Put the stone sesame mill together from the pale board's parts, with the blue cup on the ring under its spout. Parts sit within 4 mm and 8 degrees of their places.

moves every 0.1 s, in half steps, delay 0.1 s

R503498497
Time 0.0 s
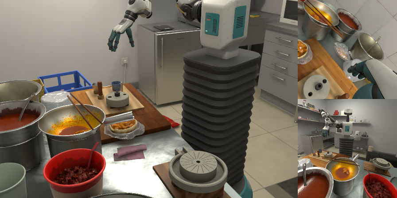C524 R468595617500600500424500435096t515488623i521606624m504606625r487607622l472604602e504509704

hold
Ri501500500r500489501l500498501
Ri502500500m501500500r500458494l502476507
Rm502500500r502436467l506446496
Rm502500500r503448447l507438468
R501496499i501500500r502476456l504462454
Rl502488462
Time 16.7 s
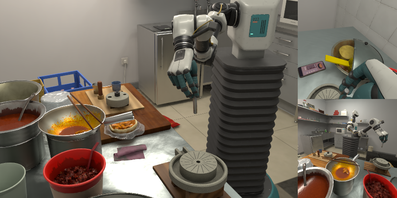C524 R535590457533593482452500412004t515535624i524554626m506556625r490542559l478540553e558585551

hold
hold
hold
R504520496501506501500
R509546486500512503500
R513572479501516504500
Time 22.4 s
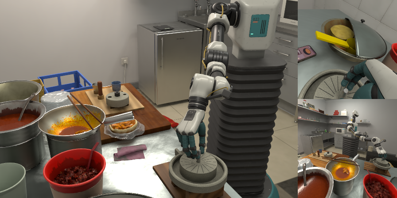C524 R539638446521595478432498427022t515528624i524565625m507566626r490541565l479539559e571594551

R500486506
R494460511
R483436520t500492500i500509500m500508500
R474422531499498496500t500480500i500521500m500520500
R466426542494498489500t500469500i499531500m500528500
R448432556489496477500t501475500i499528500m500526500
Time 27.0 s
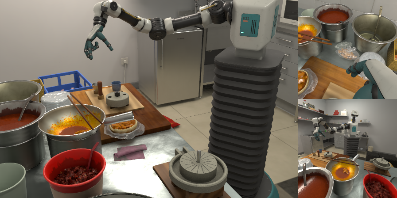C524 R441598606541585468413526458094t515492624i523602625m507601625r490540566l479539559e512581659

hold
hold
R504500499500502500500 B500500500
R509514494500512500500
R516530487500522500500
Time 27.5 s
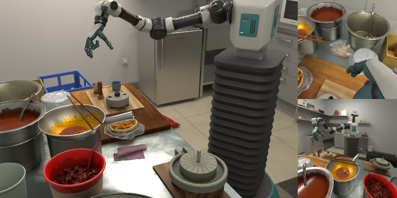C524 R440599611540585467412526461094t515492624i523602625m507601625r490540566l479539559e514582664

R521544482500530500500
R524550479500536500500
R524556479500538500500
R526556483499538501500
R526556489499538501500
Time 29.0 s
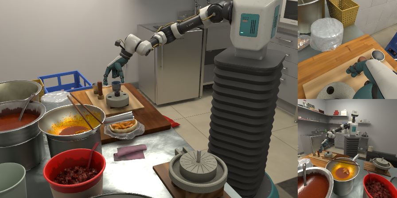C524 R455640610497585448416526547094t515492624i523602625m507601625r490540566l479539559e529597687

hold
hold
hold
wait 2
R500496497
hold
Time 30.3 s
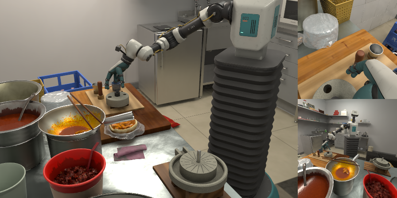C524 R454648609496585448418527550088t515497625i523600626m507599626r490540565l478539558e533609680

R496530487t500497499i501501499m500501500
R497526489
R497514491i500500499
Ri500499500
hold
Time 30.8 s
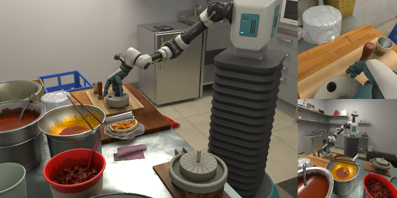C524 R453655606496585448417527550090t515494625i524600625m507600626r490540566l478539560e536614674

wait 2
Rt500504500i500494500m500496499
hold
Rt500504500i500495500m500496500
Rt500504500i500495500m500495500
Rt500504500i500495500m500495500
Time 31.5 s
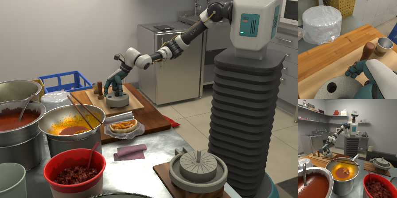C524 R453655606496585448417526550081t515498625i524593625m507596625r490540566l478539560e536614674

Rt500504500i500495500m500495500
Rt500499500i500499500m500499500
Rt500512501i499494501m500494500r500500498l501500499
Rt501526500i499488500m500488499r500500497l501500497
Rt502536497i499483499m499483498
Rr500500497l501500497
R503498500500500500500i499482499m499482498r500500497l500500498
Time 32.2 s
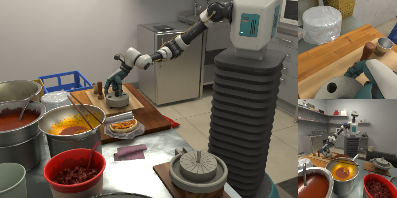C524 R453655606495585448417526550071t515504625i524589625m506592625r490540564l479539557e536615674

Rm500481498l500500498
Rr500500497l500500498
hold
Rr500500497l500501498
R500482500
R501456499r499501498l500501498
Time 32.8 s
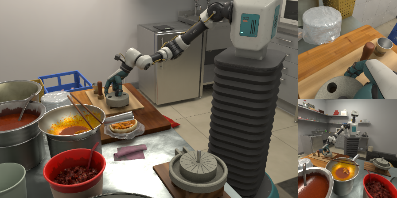C524 R453655606495586448417525550070t515505625i525589625m507592625r491540559l479540553e536614674

R506430492499502501500
R519412479499504501500t507528497i498481499m499480497l500501498
R537408461499508499500t509528497r500501499
R555420438499512499500
R566436422499516499500
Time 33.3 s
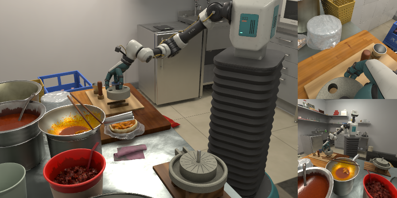C524 R457640601492586449420525554068t513507625i524588626m506592625r490541557l478541551e534614669

R573448412499518499500i497481499r500502499
R573448409499518499500
R573448412499518499500
R572446413499518499500
R573448415499518499500
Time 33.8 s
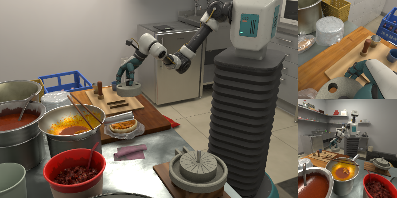C524 R472630581485586451428525565068t514507625i523589626m505592625r490543556l478541551e545625639

R573448415499516499500
R572450416497518500500
R566452424497516500500
R553460440499512499500
R534470464499508499500
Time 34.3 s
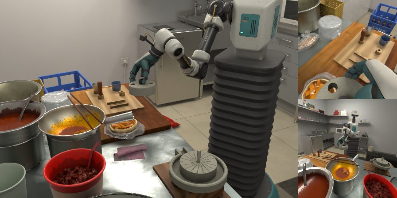C524 R489620560478585453439525575068t515507625i523589626m505591626r490543556l478541551e562622607

R517482486
hold
hold
hold
hold
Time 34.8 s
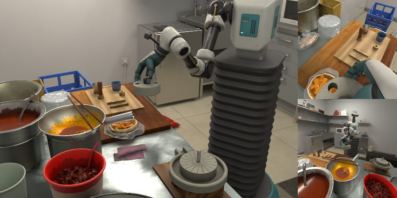C524 R493617555476586454442525577068t515507625i523589626m505591626r490543556l478541551e565619601

hold
R506488503
R506488503497500497500
R506490503t504528497m501481497
hold
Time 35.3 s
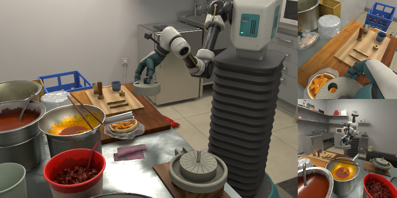C524 R493617555477586454442526577068t515507625i523589626m505591626r490543556l478541551e565619601

hold
B502501504
B509505516
B519510533
B528516549
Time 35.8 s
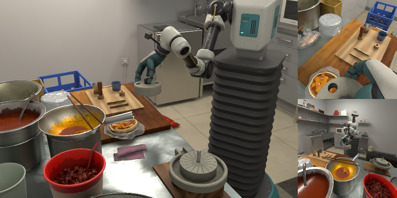C524 R495617550478585453440526575068t513507625i523589626m506592625r490543556l478541551e566619595

B535520562
B539523569
B540523572
B538523570
B534520562
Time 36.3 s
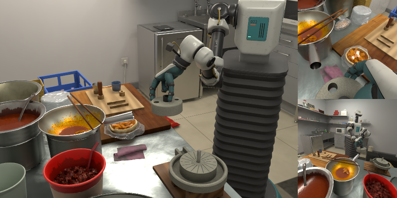C524 R518618497490586450424526560068t514507625i523589626m506591626r490543556l478541551e577619558

B528516550
R503488511497500500500 B519511535
R498490510 B509505517
hold
hold
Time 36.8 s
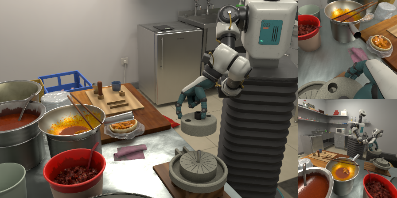C524 R536617471496585448417526549068t514507625i523589626m506591626r490543556l478541551e585619543

hold
hold
hold
hold
hold
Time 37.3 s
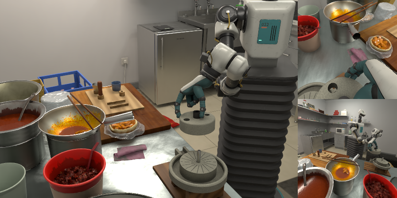C524 R535617473496585448417526549068t514507625i523589626m506591625r490543556l478541551e585619543

hold
hold
hold
R476490487501512499500
R448490467503524500500
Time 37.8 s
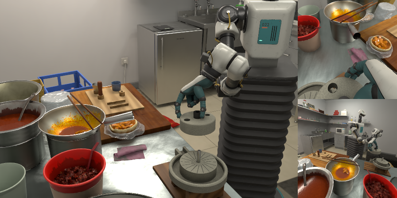C524 R535617473496585448417526549068t514507625i523589626m506591625r490543556l478541551e585619543

R433488451504532501500t507529497
R440488447504536501500
R475488446506540500500
R518484449504540501500
R561486451503536500500
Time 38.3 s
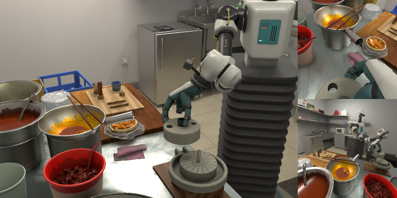C524 R521618461481588455433522571068t515507625i523589626m506591626r490543556l478541551e577604531

R581486454503534500500
R574496467503526500500
R547510482501516499500
R523514495499508499500
hold
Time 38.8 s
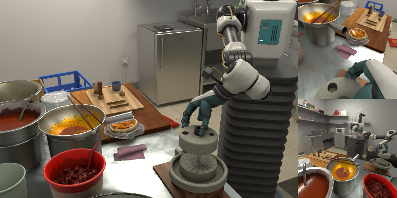C524 R536619451470589466453517586067t515507625i523588626m506591625r490543556l478541551e585586521

hold
hold
hold
R506490503t503529497m500482497
hold
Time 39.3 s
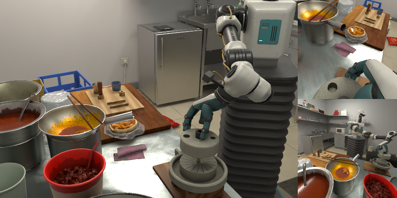C524 R536621451470589466454518587067t515507625i523588626m506591625r490543556l478541551e585585520

R503492503500500497500
R504494504
R504496504501500499500
R504498504503500497500
R503498503
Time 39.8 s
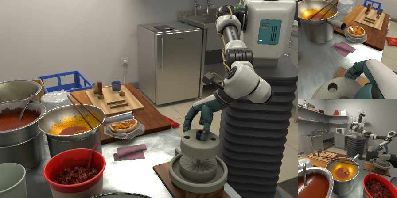C524 R536622450471590467454517587067t514507625i523588626m506591625r490543556l478541551e585584520

R503498503
R504500504
R504500504
hold
hold
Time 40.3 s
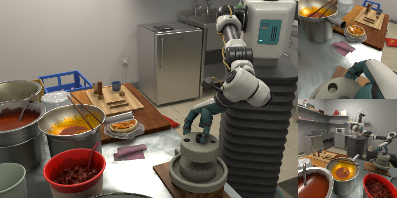C524 R536625450471590468454516587067t514507625i523588626m506591625r490543556l478541551e585582520

hold
hold
hold
hold
R503488506
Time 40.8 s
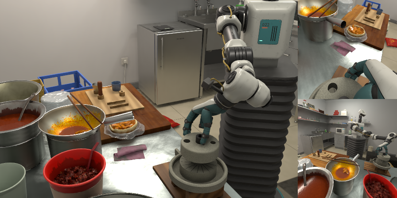C524 R536625450471590468454516587067t514507625i523588626m506591625r490543556l478541551e585582520

hold
hold
R504488504
R504488504497500500500
R504490504
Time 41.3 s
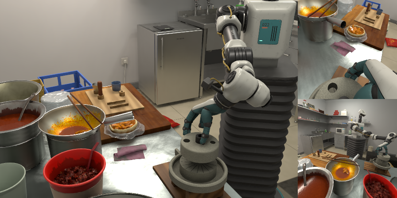C524 R536625451471590468454516587067t514507625i523588626m506591625r490543556l478541551e585583520

R504502504
R504512504
R504518504
R504516504
R504514504
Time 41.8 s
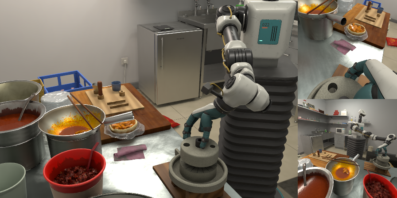C524 R536629451471590468454516587067t514507625i523588626m506591625r490543556l478541551e585584520

R504514504
R504510504
R503508503500500500500t503519499i499488500m500488499
Rt501504500i500497500m500497500
Rt500498500i500502500m500502500
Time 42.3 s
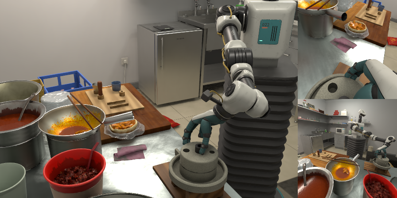C524 R536634450471590468454516587068t514507625i523589626m506591626r490543556l478541551e585584520

R503498506500500500500t499497500i500503500m500503500
Rt500493500i500507500m500506500r500499501l500500501
Rt500492500i500507500m500506500r500498504l500499503
R503498503m500503500r500499503l501497504
R503498503t501497500r500499506l501498505
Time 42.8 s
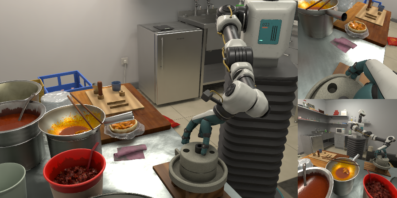C524 R536634451471590468454516587084t514498625i523597626m506598626r490542558l478541553e585583520

Rr500499505l500499503
Ri501500500r500500504l500500502
Rm501500500r500500502l500500502
Rr500500502
hold
Rl501500502
Rr500499501
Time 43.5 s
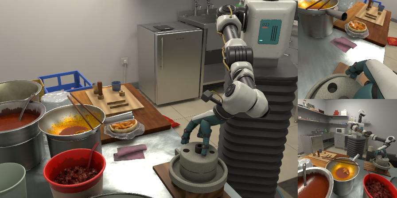C524 R536634451471590468454516587086t515496625i524598626m507598626r490541565l479539558e585582519

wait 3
R501498504494492500500
R500500503492486500500
R498502507489478500500
R497498503484472501500
R496500504486468500500
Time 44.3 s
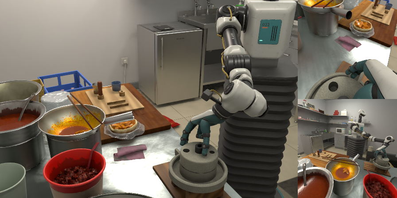C524 R536635450474589461447520582086t515496625i524598626m507598626r490540566l479539560e585593524

R494498503490466501500
R493496498496464501500
R494498497499462501500
R494496494500464500500
R496496496500464500500
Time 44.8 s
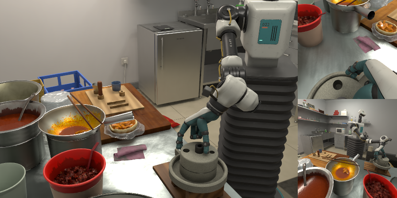C524 R535635450488585449425526561086t515496625i524598626m507598626r490540566l479539560e585607532

R496496496500464500500
R496496496500462500500
R496496496500462500500
R497496494500464500500
R497496494500464500500
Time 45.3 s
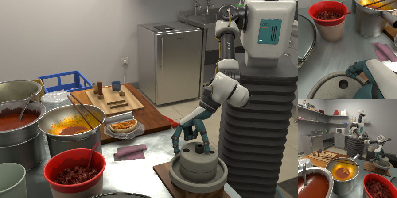C524 R533635448505586448409526534086t515496625i524598626m507598626r490540566l479539560e582612536

R497496494499464501500
R499496496497468500500
R501496496499476499500
R500494497500486500500
hold
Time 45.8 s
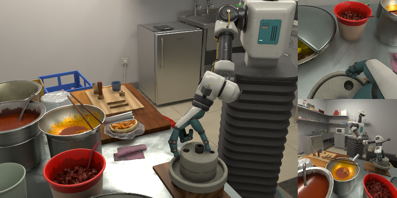C524 R533635446520585451404526507086t515496625i524598626m507598626r490540566l479539560e578614539

hold
hold
Rt500504500i500496500m500496500
hold
Ri500496500m500496500
Rt500503500i500496500m500496500
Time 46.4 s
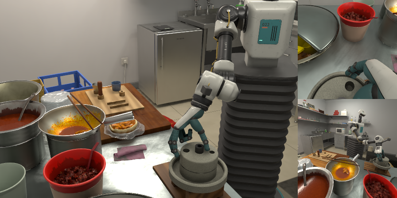C524 R533635446521585452403526504080t515499625i524594626m507594626r490540566l479539560e577614539

Rt500503500m500496500
Rt500499500i500496500m500495500
Ri500496500m500501500
Rt500498500
Ri500496500
Rt500508501i499497500m500495500
Rt501522501i499491500m499489499r500500497l500500498
Rt502534498i499485499m499483497l500500497
Rt502533497i499483499m499483497r500500497l501500497
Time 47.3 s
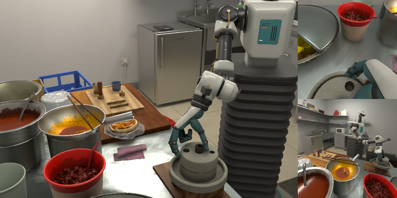C524 R533635446521585452403526504073t515502625i524588626m507591626r490540566l479539559e577614539

Rt503532497i499482499m500482497r500500497l501501497
Ri498482499r500500497
Rr500500497l500500498
R503496503r500500497l500500498
R503494503
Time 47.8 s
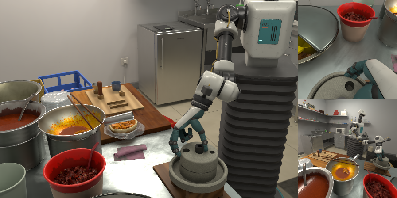C524 R533635446520585452403525504070t514504625i524587626m507590625r491540561l479540555e577614539

R503488503499504499500r500501498l500501498
R504482504500510497500
R504482507500520500500
R506482509500530500500t505531497r499501498l500501499
R507484510497536500500
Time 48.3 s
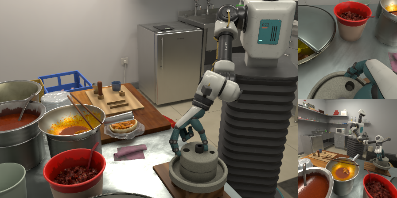C524 R533635446517586451404526511070t512504625i524588626m506591625r491540558l479540552e579614538

R508484511499538499500
R508486511499538499500t507531497r500502499l500501499
R507486510500538500500
R510488510499538499500
R508482511499538499500
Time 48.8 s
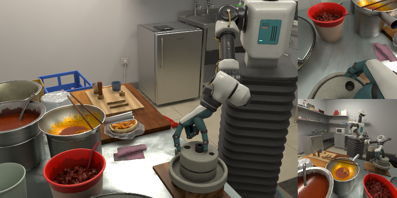C524 R534634448500585448412525541070t513504625i524588626m506591625r490542556l478542551e583611535

R510482510499538499500
R510486510499538499500
R511490509499538499500
R511490509499536499500
R513488507499536499500
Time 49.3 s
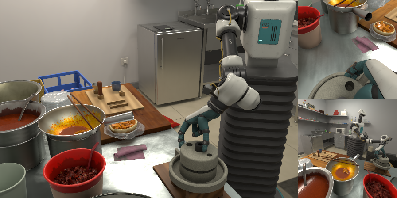C524 R535633450483585451431525568070t514504625i524588626m506591625r490543556l478542551e586605531

R513488507499536499500
R511488506499532499500t507531497m499482498
R510492504497524497500
R507500504497514497500
R503510503500506500500t504522499i499486499m500487498
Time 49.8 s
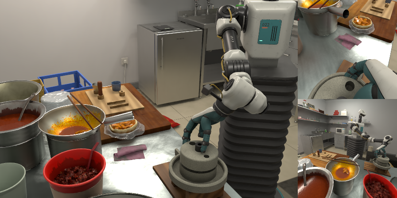C524 R536633451470586457452525584070t515504625i523588626m505591625r490543556l478542551e587597525

R503508503t501506500i500496500m500496500
Rt499499500i500502500m500502500
Rt499497500i500504500m500504500
Rt499496500i500505500m500505500
R501500504499500499500
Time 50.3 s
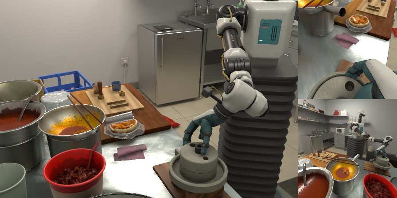C524 R537635451469585458455525586075t514501625i523590625m506593625r490543556l478542551e586595524

Rt500499500i500505500m500503500r500499502l500499501
Rt501499500r500497503l501497503
Rt501499500m501501500r500498506l500499504
Rt501498500r500499504l500499503
Rr500500503l500499505
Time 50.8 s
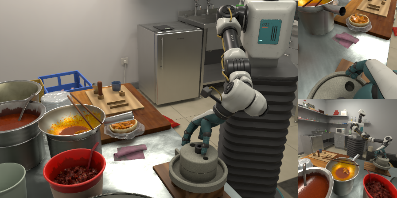C524 R536635451469585458455526585084t515498625i523597625m506597625r490540560l478540554e586596525

Rr500500502
Rr500500502l501499504
Rr500500502
R508480506r500500502
R517454509i500499500m500499500r500500503
